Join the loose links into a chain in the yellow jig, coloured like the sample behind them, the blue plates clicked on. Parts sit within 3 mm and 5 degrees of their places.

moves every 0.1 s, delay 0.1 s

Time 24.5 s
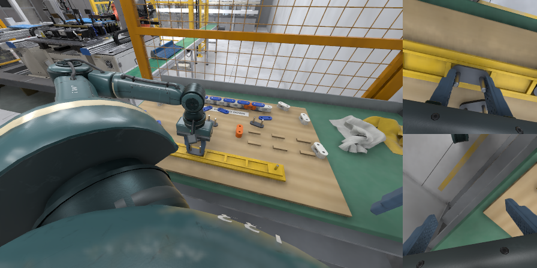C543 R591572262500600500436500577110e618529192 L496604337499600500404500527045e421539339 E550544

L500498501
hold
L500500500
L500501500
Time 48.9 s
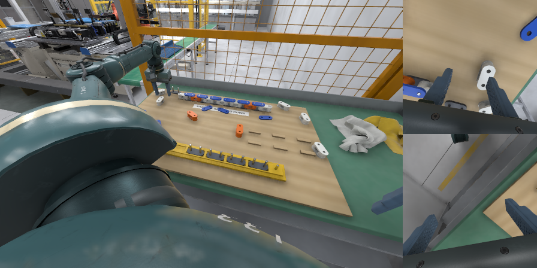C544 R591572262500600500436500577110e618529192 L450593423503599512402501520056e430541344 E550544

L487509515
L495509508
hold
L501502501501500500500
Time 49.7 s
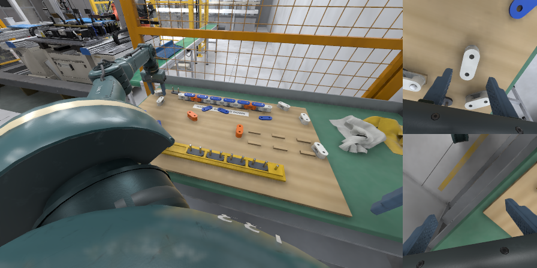C544 R591572262500600500436500577110e618529192 L443597430503599513402500519056e438543348 E550544

L501524498
L500525499
L500519500
L501512500
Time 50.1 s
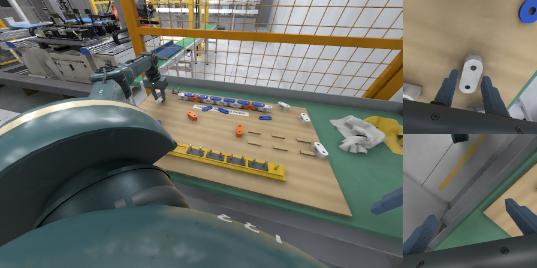C544 R591572262500600500436500577110e618529192 L444607430503599513402500519038e437546348 E550544

hold
L500501500
hold
hold
L500500500500500500462
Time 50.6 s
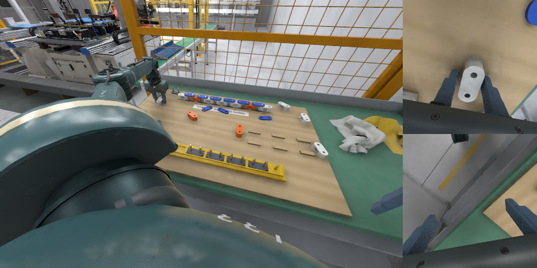C544 R591572262500600500436500577110e618529192 L444610430503599513402500519038e438547348 E550544

hold
hold
hold
L500499500
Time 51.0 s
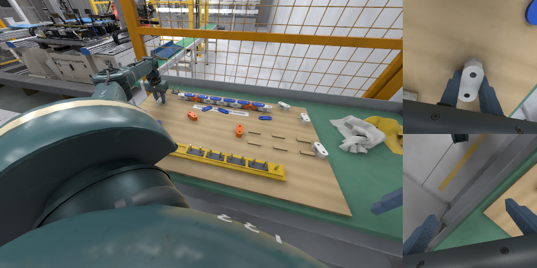C544 R591572262500600500436500577110e618529192 L444610430503599513402500519027e438547348 E550544

L500493500
L500484499500499500500
L500470494499492500500
L501461488499484500500
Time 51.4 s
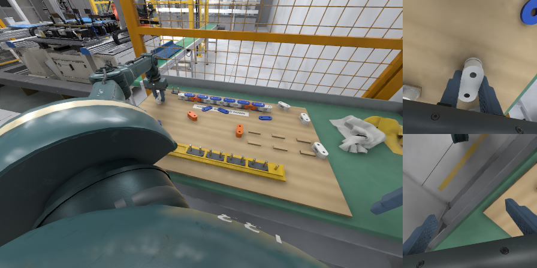C544 R591572262500600500436500577110e618529192 L444605429503599513401500517027e437546347 E550544

L502465476499480499500
L503475463498479499500
L503487454498477499500
L504496448498473499500
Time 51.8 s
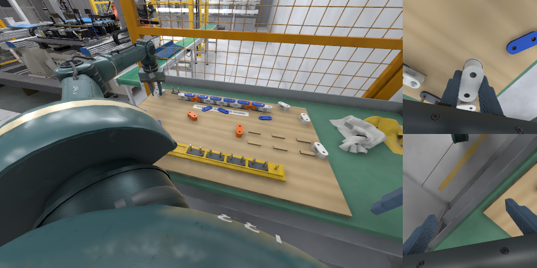C544 R591572262500600500436500577110e618529192 L445591417499599512401500487027e424540341 E550544

L505501445498471499500e468484470
L505501445498471499500
L504501446498471500500
L504501446498471501500
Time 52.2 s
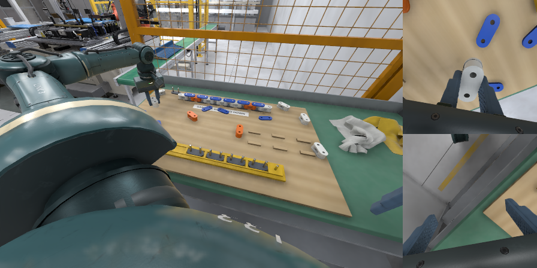C544 R591572262500600500436500577110e618529192 L446591394494599509416500446027e410532327 E550544

L504501446499472500500
L504501446500472500500
L504500447500474501500
L504500449500476501500e489493476
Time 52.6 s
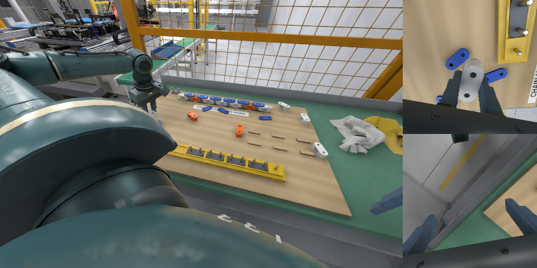C544 R591572262500600500436500577110e618529192 L448591370490599506445500416027e402526316 E550544

L504501456500480501500
L503501464500485500500
L502502474499490500500
L502502484499494500500
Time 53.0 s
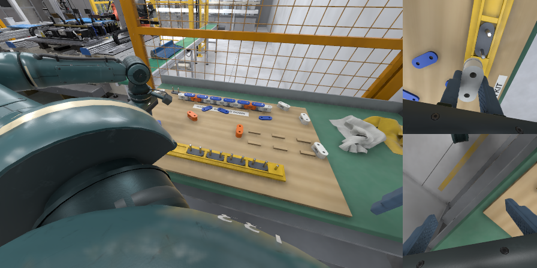C544 R591572262500600500436500577110e618529192 L449591353487599504470500405027e398523306 E550544

L501502492
hold
L500500500
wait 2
L500506500
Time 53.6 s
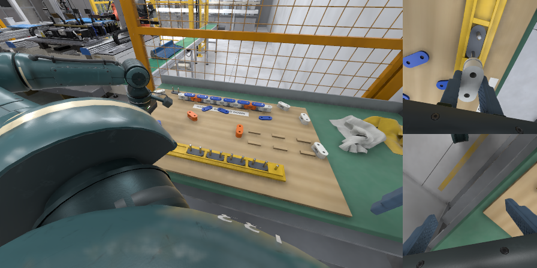C544 R591572262500600500436500577110e618529192 L449591350487599503473499404027e397522304 E550544

L499515499500500501500
L499517499
L500512500
L500511500
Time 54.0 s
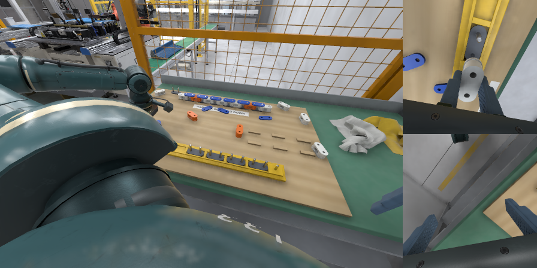C544 R591572262500600500436500577110e618529192 L449596349486599503473499404027e398522306 E550544

L500514500
L500515500
L500513500
L500510499
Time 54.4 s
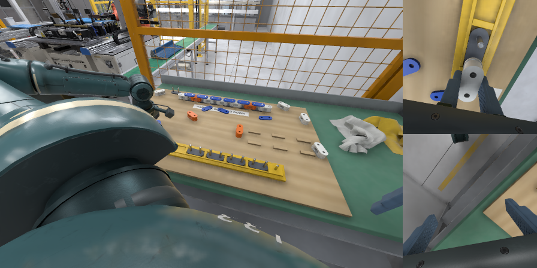C544 R591572262500600500436500577110e618529192 L449602350486599503473499404027e399522308 E550544

L500506500
L500503500
hold
hold
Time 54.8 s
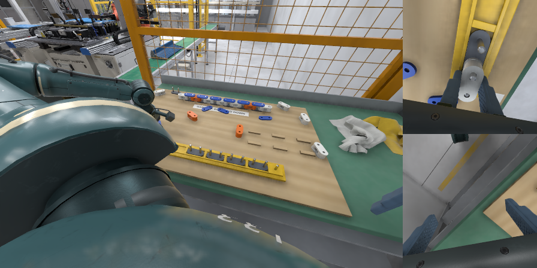C544 R591572262500600500436500577110e618529192 L449605350486599503473499404027e399522309 E550544

L500501500499500500500
L500501500499500500511e499504500
hold
hold
hold
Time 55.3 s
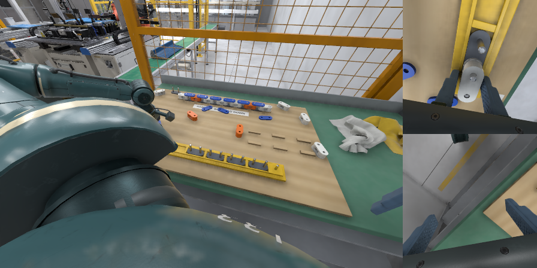C544 R591572262500600500436500577110e618529192 L449605349486599502473498404038e399523309 E550544

L500498500
L500493500
L500486500
L500476500
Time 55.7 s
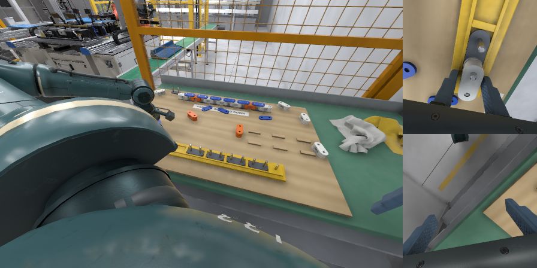C544 R591572262500600500436500577110e618529192 L449604349486599502473498404038e399523308 E550544

L505471501500503500500
L526477506499510499500
L547487510497518499500
L556495511496523499500
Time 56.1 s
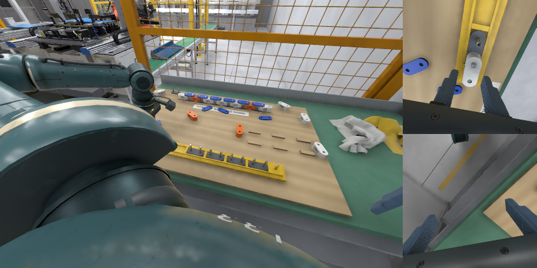C543 R591572262500600500436500577110e618529192 L454593351487599503467498406038e399523310 E550544

L558500511496525498500
L557501511497526498500
L556501511497528498500
L556502511497528498500
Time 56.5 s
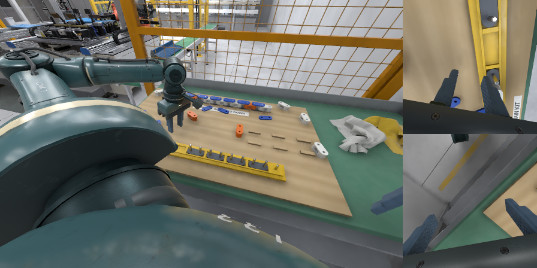C544 R591572262500600500436500577110e618529192 L479592355490599501434494425038e413533331 E550544

L555502511498528497500
L555501511498528497500e546519527
L556500511498528497500e549515523
L557500511499528497500e551514519
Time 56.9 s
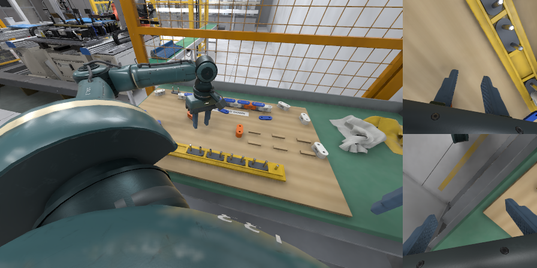C544 R591572262500600500436500577110e618529192 L503593360494600500409494460038e433544346 E550544

L556502510499527497500e550514514
L554502511499525497500e549510510
L551503511500522498500e549505507
L543506509500517498500
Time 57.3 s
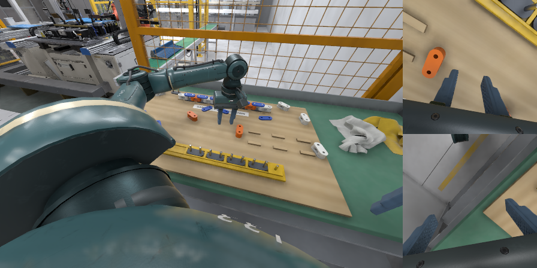C544 R591572262500600500436500577110e618529192 L528593364498600499400498500038e456550353 E550544

L532509507500513498500
L518510504501508499500
L508509502501504499500
L502506501
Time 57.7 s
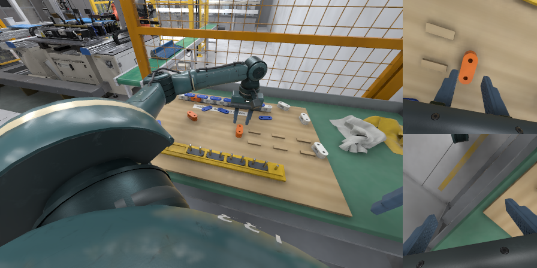C544 R591572262500600500436500577110e618529192 L543596367499600499402499521038e470551353 E550544

hold
L500500500
hold
L500502500
L500509500
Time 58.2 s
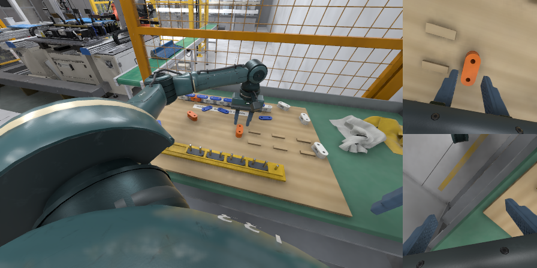C544 R591572262500600500436500577110e618529192 L543598367500600500402500522038e470552353 E550544

L499517500
L499523500
L500524500
L500519500
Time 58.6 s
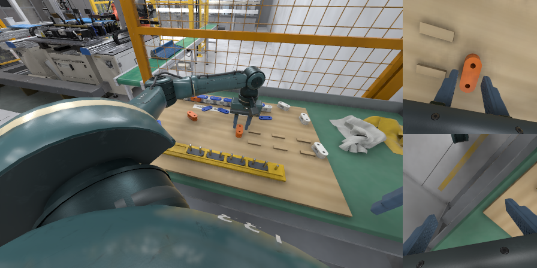C544 R591572262500600500436500577110e618529192 L543604367500600500402500522038e470554353 E550544

L500511500
L500504500
hold
hold
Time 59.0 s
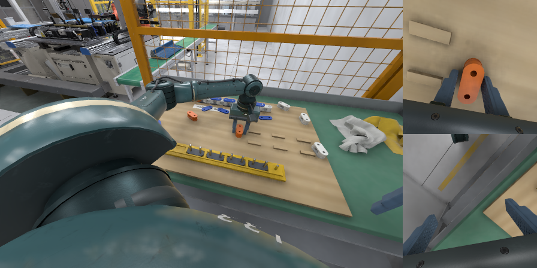C544 R591572262500600500436500577110e618529192 L543610367500600500402500522038e470556352 E550544

L500500500499500500462
hold
hold
hold
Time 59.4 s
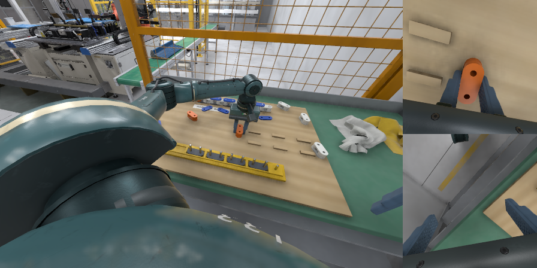C544 R591572262500600500436500577110e618529192 L543610367500600499402500522028e470556352 E550544

L500499500
L500492500
L500483499500504500500
L500472496500515500500
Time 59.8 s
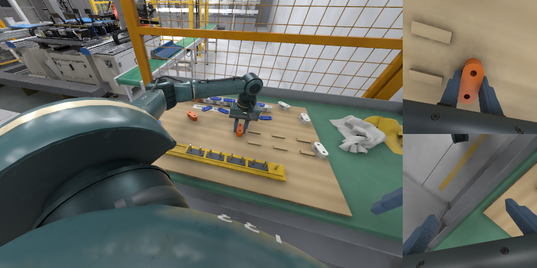C544 R591572262500600500436500577110e618529192 L543607367500600499403500523027e470556352 E550544

L500465491500526500500
L499466480500534500500
L498474470500538500500
L498484464500540500500e498493501
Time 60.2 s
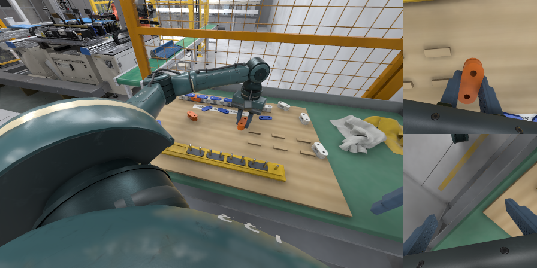C544 R591572262500600500436500577110e618529192 L543594361500600499421501561027e469552353 E550544

L499494460499540500500e499494501
L499498459499541500500e502499500
L498499458499540500500e503501500
L498501459500537500500e505501500
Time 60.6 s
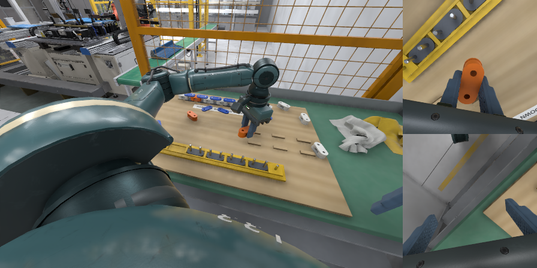C544 R591572262500600500436500577110e618529192 L542591343500600499471501596027e469550353 E550544

L498501462500533500500e508504499
L499500467499527500500e509503499
L499501475499520500500
L499501483500513500500
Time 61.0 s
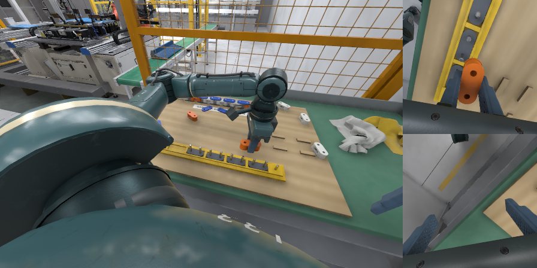C544 R591572262500600500436500577110e618529192 L542591328500600499517501599027e472551353 E550544

L499501490500507500500
L500500495
hold
hold
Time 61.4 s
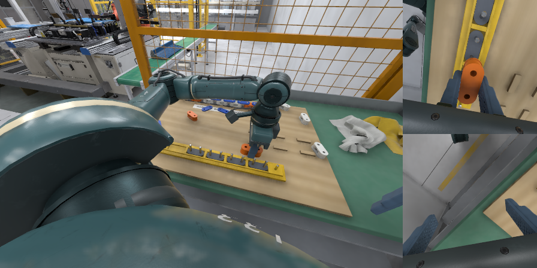C544 R591572262500600500436500577110e618529192 L541591324500600499527501596027e474551353 E550544

L500502500500500500500
L500509500
L500516499501500501500
L500516499
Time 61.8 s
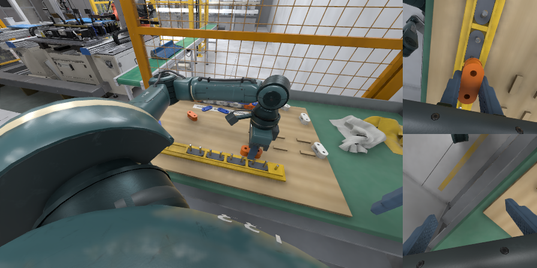C544 R591572262500600500436500577110e618529192 L541594324500600500527501596027e474552353 E550544

L500513499
L500512500
L500514500
L500515500
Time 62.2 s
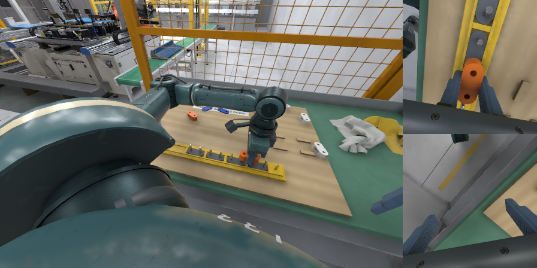C544 R591572262500600500436500577110e618529192 L542600323499600500527500596027e474554352 E550544

L500513500
L500508500
L500505500
hold
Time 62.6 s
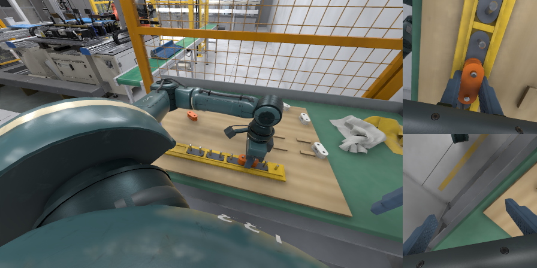C544 R591572262500600500436500577110e618529192 L542605323499600500527500596027e473557352 E550544

hold
hold
L500500500500500500511
hold
hold
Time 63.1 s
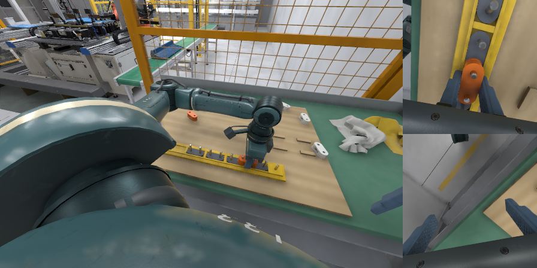C544 R591572262500600500436500577110e618529192 L542605323499600500527500596032e473557352 E550544

hold
L500493500
L500480500
L500468500
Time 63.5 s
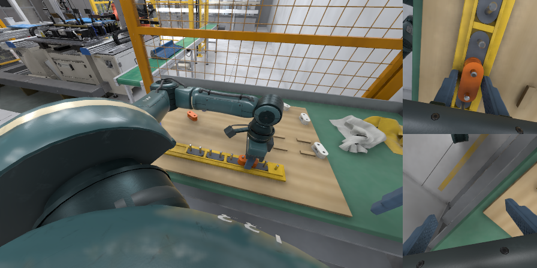C544 R591572262500600500436500577110e618529192 L541603323499600500527500596038e473557352 E550544

L500461500
L501464500
L501475500e504484502
L500487501e500486502
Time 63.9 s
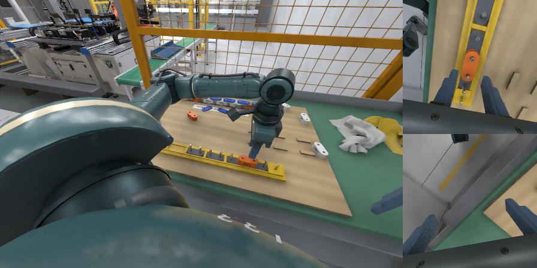C544 R591572262500600500436500577110e618529192 L542588323499600500527500596038e475551353 E550544

hold
hold
hold
B501499500
B503495499
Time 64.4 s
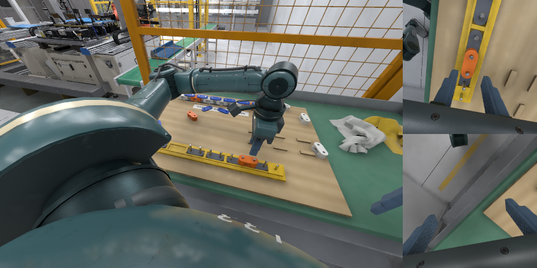C544 R591572262500600500436500577110e618529192 L541586324499600500527500596038e475547353 E550544

B507489498
B512484498
B516479497
L501500500 B519474496
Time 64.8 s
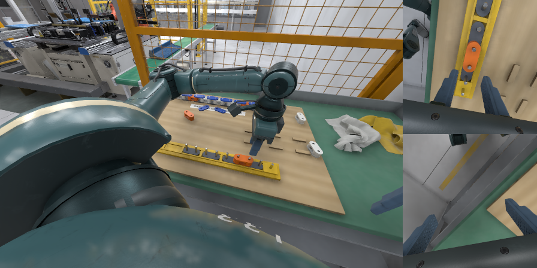C544 R591572262500600500436500577110e618529192 L542586324499600500527500596038e475547354 E550544

B521470495
B523468495
B524466494
B525465494
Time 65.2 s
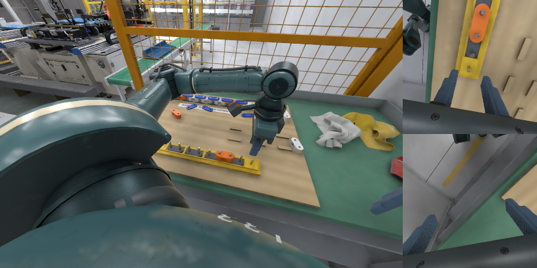C544 R591572262500600500436500577110e618529192 L542586323499600500527500596038e475547354 E550544

B526464494
B525465495
B524467495
B522469495
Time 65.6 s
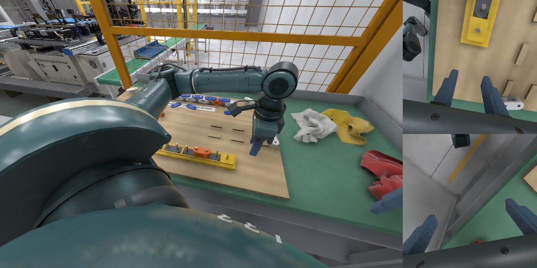C544 R591572262500600500436500577110e618529192 L542586323499600500527500596038e475547353 E550544

B520472495
B517476496
B514481497
B511486498
